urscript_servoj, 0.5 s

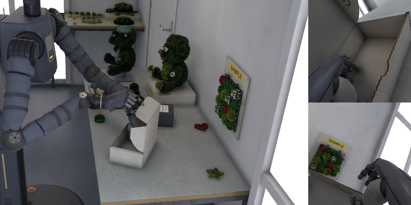R joints -3 40 -24 133 -35 -45 78, 515 -200 257, 79 16 -59, 61 -16 78, 25, tips 15 19 124, 15 75 125, 7 43 75, -10 41 65, -21 39 59. L joints 35 4 -57 76 30 -56 3, 519 -100 16, 0 -1 -100, -64 77 -1, 54, tips 16 0 124, 15 -94 125, 6 -44 74, -10 -40 66, -21 -40 59. Torso joints 771. Base. Camera 544 -1702 1038, 2 89 -45, 100 1 7
servoj([-0.0537, 0.6941, -0.4167, 2.3136, -0.6186, -0.7816, 1.3645]) # right
rq_move(189) # right
set_thumb([0.015, 0.019, 0.124]) # right
set_index([0.015, 0.075, 0.125]) # right
set_middle([0.007, 0.043, 0.075]) # right
set_ring([-0.010, 0.041, 0.065]) # right
set_little([-0.021, 0.039, 0.059]) # right
servoj([0.6174, 0.0716, -0.9978, 1.3233, 0.5195, -0.9794, 0.0501]) # left
rq_move(110) # left
set_thumb([0.016, 0.000, 0.124]) # left
set_index([0.015, -0.094, 0.125]) # left
set_middle([0.006, -0.044, 0.074]) # left
set_ring([-0.010, -0.040, 0.066]) # left
set_little([-0.021, -0.040, 0.059]) # left
set_torso([0.771])
set_base([0.000, 0.000, 0.0000])

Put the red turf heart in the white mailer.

servoj([-0.0281, 1.1468, -0.2724, 2.4344, 0.0406, -0.9006, 1.3255]) # right
rq_move(172) # right
set_thumb([0.015, 0.015, 0.124]) # right
set_index([0.015, 0.079, 0.125]) # right
set_ring([-0.010, 0.040, 0.065]) # right
set_little([-0.021, 0.039, 0.060]) # right
servoj([0.6071, 0.0725, -1.0037, 1.2910, 0.5192, -0.9597, 0.0395]) # left
rq_move(144) # left
set_thumb([0.017, 0.000, 0.125]) # left
set_index([0.015, -0.088, 0.126]) # left
set_ring([-0.010, -0.040, 0.065]) # left
set_base([0.000, 0.000, -0.0004])
